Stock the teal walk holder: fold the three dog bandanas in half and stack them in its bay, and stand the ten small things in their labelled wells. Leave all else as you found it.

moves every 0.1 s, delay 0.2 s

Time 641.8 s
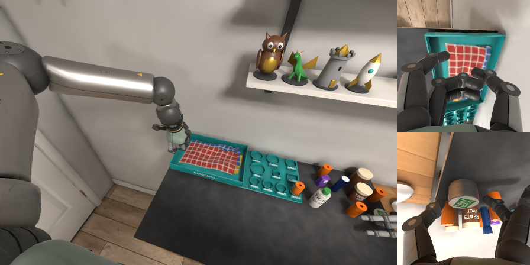C545 R664657302488585552402499479067t500457645i523601631m500542647r477602629e647563199 L486636369510595530529469590000t500522637i523468646m500520610r477520610e415538325

hold
Rt500503500i500502498m500497500
Rt500505500m500495500
hold
Rt500505500m500495500
Rt500505500m500495500
Rt500505500m500495500
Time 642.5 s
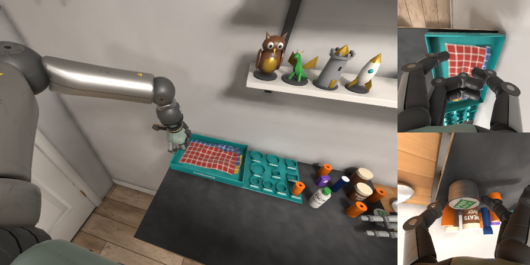C545 R664657302488585552402499479060t500460645i523600631m500538647r477602629e647563200 L486636369510595530529469590000t500522637i523468646m500520610r477520610e415538325

Rt500505500m500495500
Rt500501500m500498500
Rt500505499i500501499m500492499r500498502
Rt500509498i500498502m500486497r500496504
Rt500511498i500494504m500482496r500494505
Rt500511498i500493505r500494505
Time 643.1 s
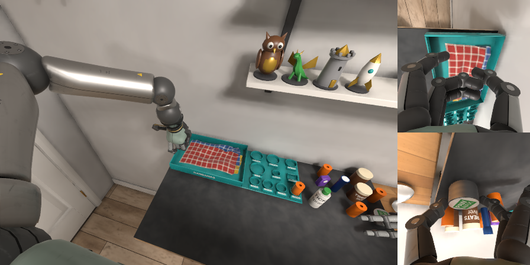C545 R664657302488585552402499479053t500464645i523600631m500535647r477602629e647563199 L486636369510595530529469590000t500522637i523468646m500520610r477520610e415538325

Rt500512498i500493505m500482496r500494505
Ri500493504r500493505
Ri500493504r500493505
Ri500493504r500493504
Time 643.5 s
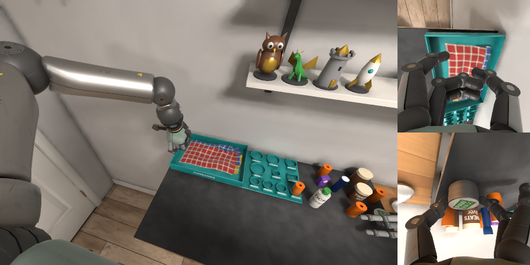C545 R664657302488585552402499479050t500465645i523593637m500533647r477596635e647563199 L486636369510595530529469590000t500522637i523468646m500520610r477520610e415538325

Ri500493504r500493504
R498495499i500493504r500493504
R498488497500500499500i500493504r500493504
R496481494500499499500
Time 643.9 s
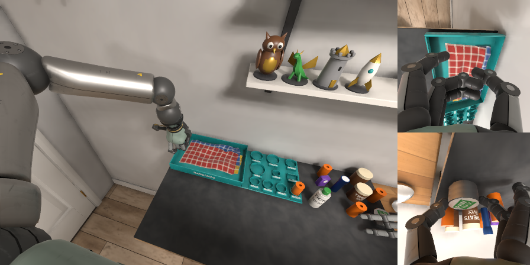C545 R664657302488585552402499479050t500465645i523585642m500533647r477587640e647563199 L486636369510595530529469590000t500522637i523468646m500520610r477520610e415538325

R492478490
R483478486500498500500r500497501
R469480483500497500500
R458482484500496500500
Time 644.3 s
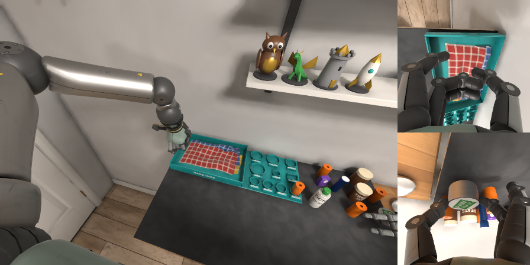C545 R663651299489585552402500479050t500465645i523578645m500533647r477581644e647561195 L486636369510595530529469590000t500522637i523468646m500520610r477520610e415538325

R454485488500496500500r500499501
R453488495500495500500
R456491501500495500500
R457492506500494500500
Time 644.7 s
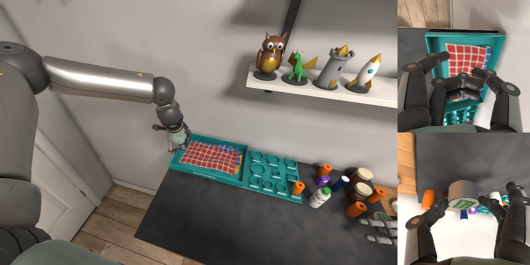C545 R647643293486585551404501474050t500465645i523578645m500533647r477579645e645557186 L486636369510595530529469590000t500522637i523468646m500520610r477520610e415538325

R456492509500494500500
R456493509500494501500
R454494509500494501500r500501499
R455495511500494500500
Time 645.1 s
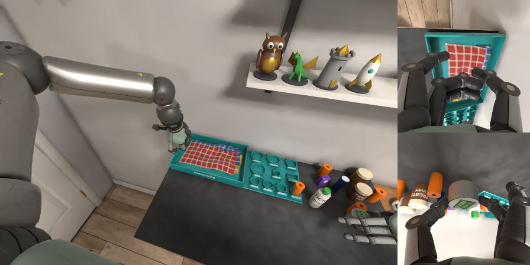C545 R628640295483585550406501466050t500465645i523578645m500533647r477578645e645558187 L486636369510595530529469590000t500522637i523468646m500520610r477520610e416538325

R456496512500493500500e506504529 Le501500500
R457498514500493500500r500499500
R459498518500494500500
R459500520500493501500
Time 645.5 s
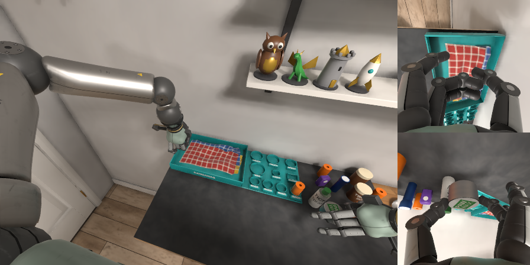C545 R608639300477585548410500457050t500465645i523578645m500533647r477579645e647560196 L486636369510595530529469590000t500522637i523468646m500520610r477520610e416538325

R461499525500493500500
R462500528500493500500
R465500531500493500500e494503552
R469500531500493500500e492501548
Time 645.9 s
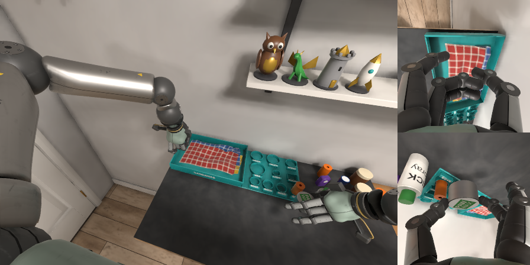C545 R590638310473585545415500448050t500465645i523578645m500533647r477577645e648562215 L486636369510595530529469590000t500522637i523468646m500520610r477520610e416538325

R473499531501494500500
R476502533501494500500
R481505536500495500500
R485508540500497500500
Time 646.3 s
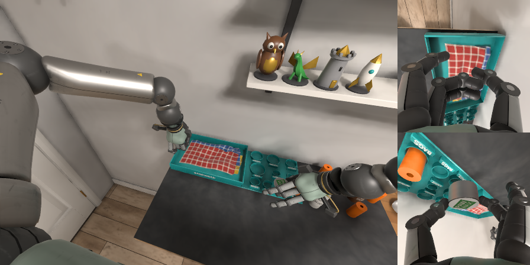C545 R577639323468585542420500439050t500465645i523578645m500533647r477577645e645564235 L487637368510595530529469590000t500522637i523468646m500520610r477520610e416538325

R489512542500497500500
R493514540501497500500
R497514533501498500500e483506526
R500514523e486505520
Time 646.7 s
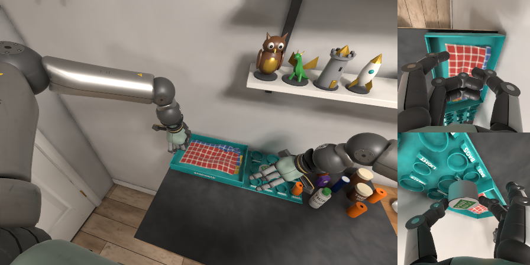C545 R570643341465585540425500434050t500465645i523578645m500533647r477577645e637567253 L486637368510595530529469590000t500522637i523468646m500520610r477520610e416538325

R501511515e490505513
R501508508
hold
hold
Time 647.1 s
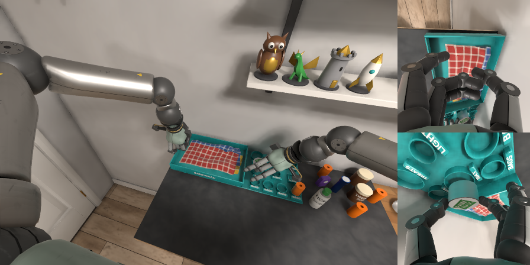C545 R569649352465585539426500433050t500465645i523578645m500533647r477577645e631569261 L486637368510595530529469590000t500522637i523468646m500520610r477520610e416538324

hold
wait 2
R501499499
hold
hold
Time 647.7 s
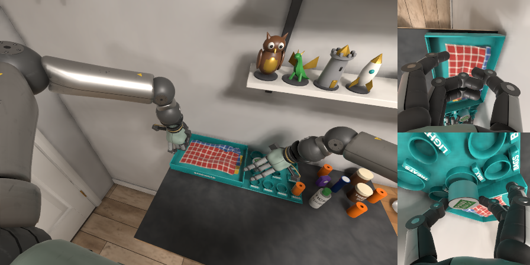C545 R569650354465585540426500433050t500465645i523578645m500533647r477577645e631569262 L486636368510595530529469590000t500522637i523468646m500520610r477520610e416538324

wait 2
R500499498
R501500498
R502501498
R502501498
R501501498
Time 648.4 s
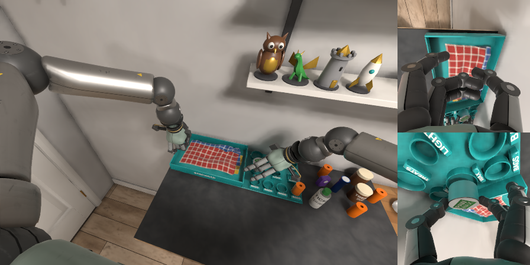C545 R570650353465585540426500433050t500465645i523578645m500533647r477577645e631569262 L486636368510595530529469590000t500522637i523468646m500520610r477520610e416538324

R501501498
R501501498
R500501498
R500501499
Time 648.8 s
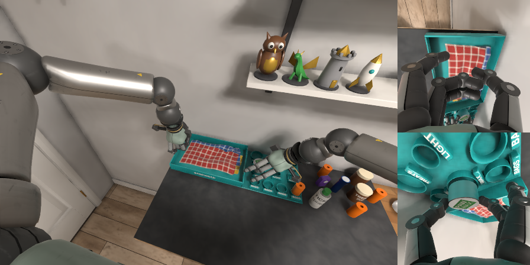C545 R570651353465585540426500433050t500465645i523578645m500533647r477577645e631570261 L486636368510595530529469590000t500522637i523468646m500520610r477520610e416538324

R500501499
hold
hold
R499499499
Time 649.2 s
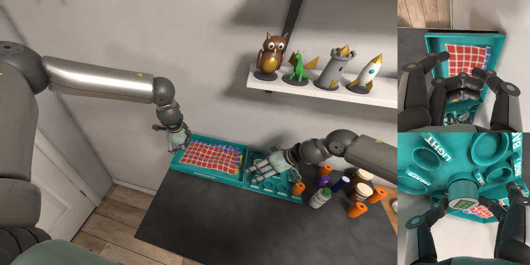C545 R571652353465585540426500433050t500465645i523578645m500533647r477577645e631570261 L486636368510595530529469590000t500522637i523468646m500520610r477520610e416538324

hold
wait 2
Rt500505501i500507497m500497501r500507497
hold
Ri500507496r500507496
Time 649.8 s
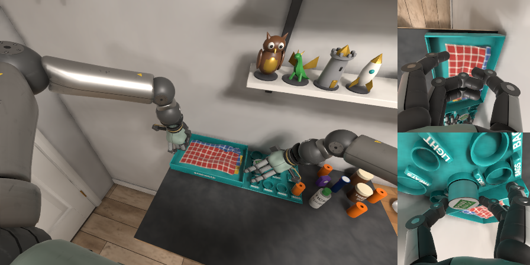C545 R570652353465585540426500433050t500465645i523578645m500533647r477577645e631570261 L486636368510595530529469590000t500522637i523468646m500520610r477520610e416538324

Rt500504501i500505497m500494500r500507496
Ri500504497r500507496
Ri500506496m500494500r500507496
Rt500504500i500505496m500495500r500506496
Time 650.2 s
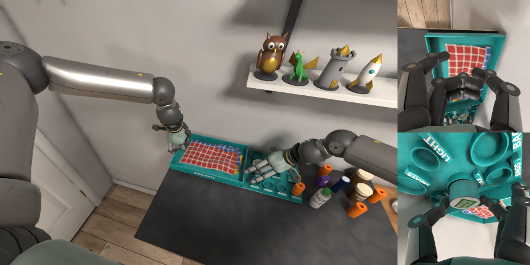C545 R570652353465585540426500433052t500466646i523586642m500536648r477585641e631570261 L486636368510595530529469590000t500522637i523468646m500520610r477520610e416538324

Ri500506496r500506496
hold
hold
hold
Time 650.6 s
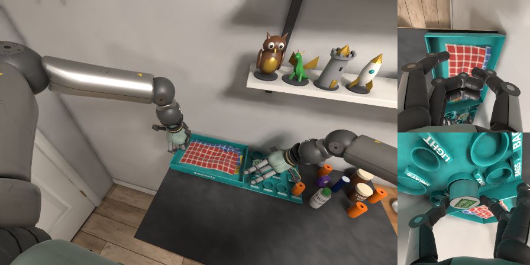C545 R570652353465585540426500433052t500466647i523592638m500536649r477593637e631570261 L486636368510595530529469590000t500522637i523468646m500520610r477520610e416538324

R501500498
hold
R501501498
R501502499
R500502499
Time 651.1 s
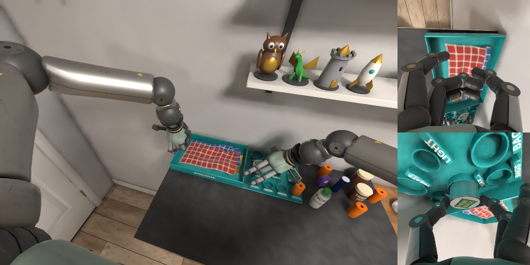C545 R571653353465585540426500433052t500466647i523594636m500536649r477596635e631571261 L486636368510595530529469590000t500522637i523468646m500520610r477520610e416538324

R499502499
R500503499
R500502499
R500501499
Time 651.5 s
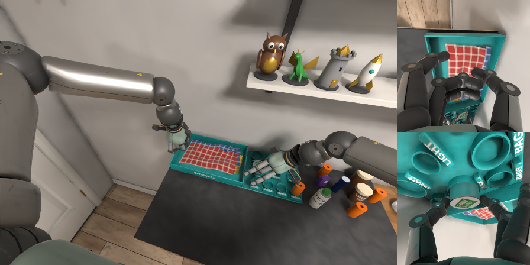C545 R571654353465585539426500433052t500466647i523594636m500536649r477596635e631571261 L486636368510595530529469590000t500522637i523468646m500520610r477520610e416538324

R500501499
R500501499
R500501499
R500501499
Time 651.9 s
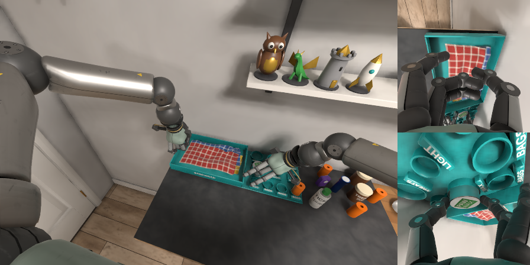C545 R571655353465585539426500433052t500466647i523594636m500536649r477596635e631572261 L486636368510595530529469590000t500522637i523468646m500520610r477520610e416538324

R500502499
R500499499
hold
hold
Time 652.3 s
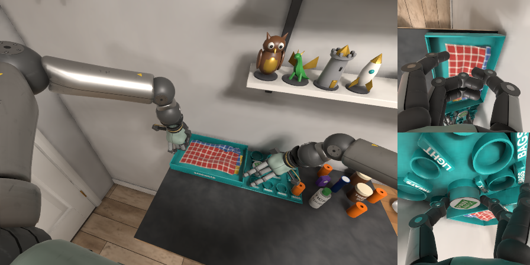C545 R571656353465585540426500433052t500466647i523594636m500536649r477596635e631572261 L486636368510595530529469590000t500522637i523468646m500520610r477520610e416538325

hold
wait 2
Rt500491499i500504497m500507500r500503497
Rt500491500
Rt500490500m500507500r500504497
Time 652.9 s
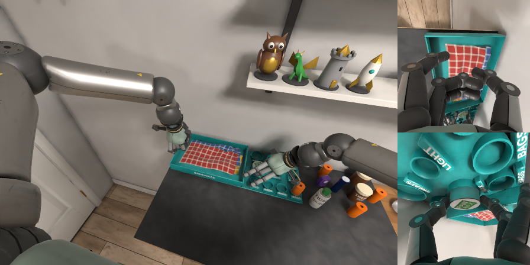C545 R571656353465585539426500433052t500466647i523595636m500536649r477596635e631572261 L486636368510595530529469590000t500522637i523468646m500520610r477520610e416538324

Rt500494499i500502498m500505499r500504497
Rt500500499i500502498
Rt500503499i500502498m500502499r500501499
Rt500505499i500502498m500501499
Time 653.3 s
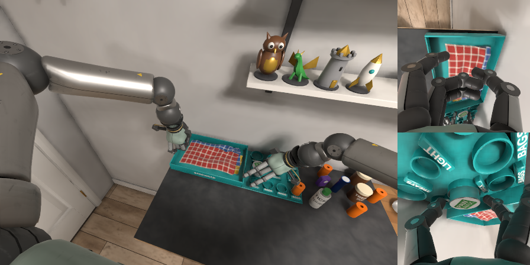C545 R571656353465585540426500433068t500457647i523598633m500543648r477601631e631572261 L486636368510595530529469590000t500522637i523468646m500520610r477520610e416538324

Rt500504499
Ri500501499m500500499
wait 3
R499492498t500495500i500502498m500497500r500501499
R499485498
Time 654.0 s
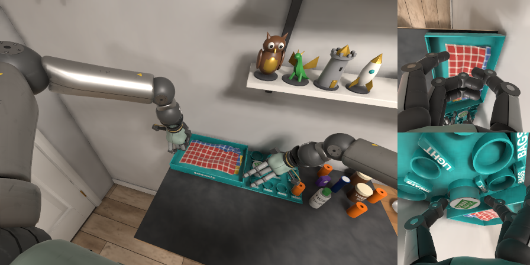C545 R571656353465585540426500433065t500462645i523600631m500544647r477601630e631572261 L486636368510595530529469590000t500522637i523468646m500520610r477520610e416538324

R500479497
R502476495
R508475493501506501500
R515477490501512501500
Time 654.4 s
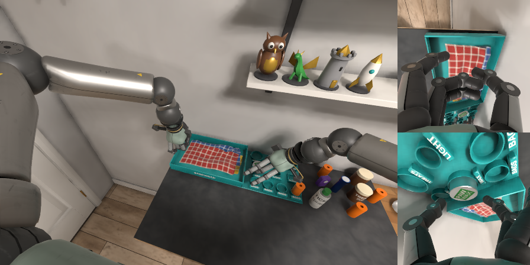C545 R571649352465585540426500433066t500458645i523602629m500542647r477602629e632570260 L486636368510595530529469590000t500522637i523468646m500520610r477520610e416538324

R525481486501515501500
R532483485501515501500
R535488485501515501500
R534491488501515500500
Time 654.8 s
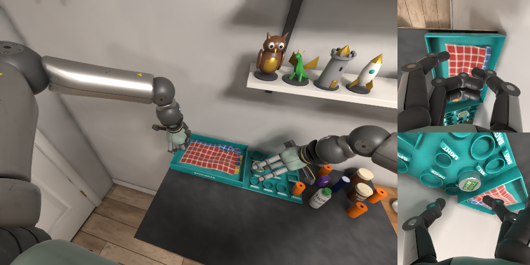C545 R580640348471584547415500447066t500457645i523602629m500542647r477602629e637566253 L486636368510595530529469590000t500522637i523468646m500520610r477520610e416538324

R533495492501515500500e508494482
R534496496501514500500e506495485
R535495499501514500500
R538497500500515500500
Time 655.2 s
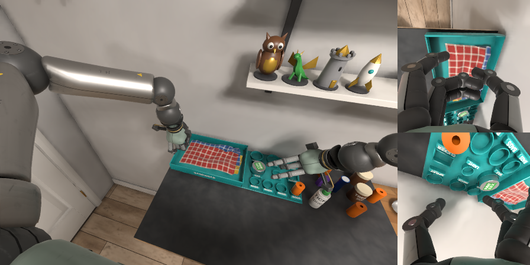C545 R593637344481583553406500466066t500457645i523602629m500542647r477602629e642564242 L486636368510595530529469590000t500522637i523468646m500520610r477520610e415538325

R538497502500515500500
R537498503501514500500
R537499503501512500500
R538500503500510499500
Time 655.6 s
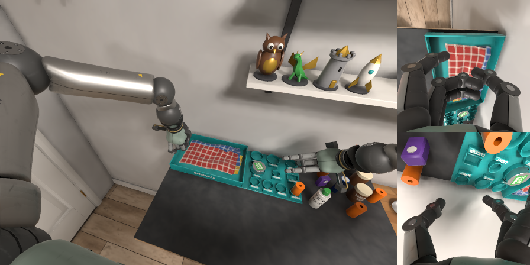C545 R610636345493582556401500487066t500457645i523602629m500542647r477602629e644564236 L486637368510595530529469590000t500522637i523468646m500520610r477520610e416538325

R537503504500508499500
R535507505500506500500
R529510504500505500500
R520511503500504500500
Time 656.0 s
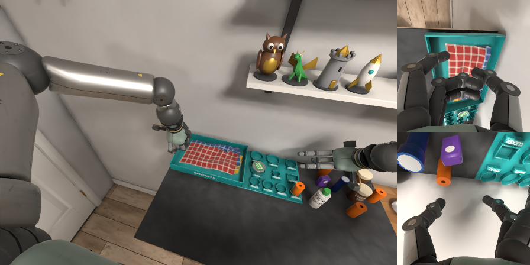C545 R629637347502582557400500504066t500457645i523602629m500542647r477602629e645564234 L486637368510595530529469590000t500522637i523468646m500520610r477520610e416538325

R511512502501503499500e498503506
R504511501501502499500e498503506
R502506500e499502503
R500501499
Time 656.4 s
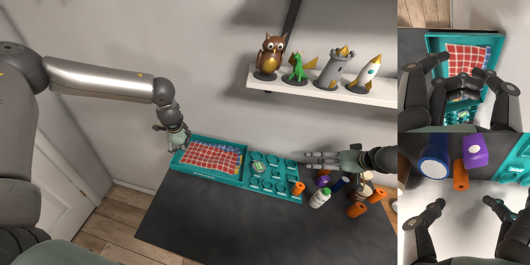C545 R637642348506582557400500509066t500457645i523602629m500542647r477602629e644566235 L486637368510595530529469590000t500522637i523468646m500520610r477520610e415538325

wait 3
R499499499
R498499499
hold
hold
